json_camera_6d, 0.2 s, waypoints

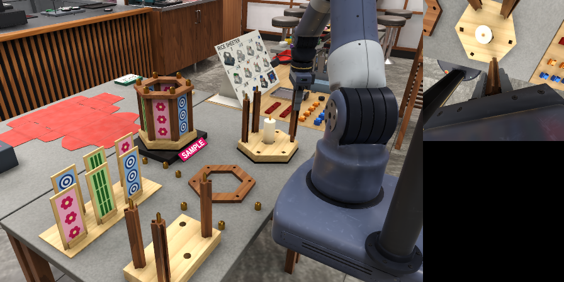R 284 -122 1130, -1 87 49, 2 -49 87, 26. Base. Camera 628, -1 -87 -49
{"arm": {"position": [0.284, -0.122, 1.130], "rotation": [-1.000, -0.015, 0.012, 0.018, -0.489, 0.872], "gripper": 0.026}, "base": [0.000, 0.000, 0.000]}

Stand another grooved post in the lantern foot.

{"arm": {"position": [0.285, -0.125, 1.128], "rotation": [-0.997, -0.045, 0.065, 0.079, -0.487, 0.870], "gripper": 0.000}, "base": [0.000, 0.000, 0.000]}
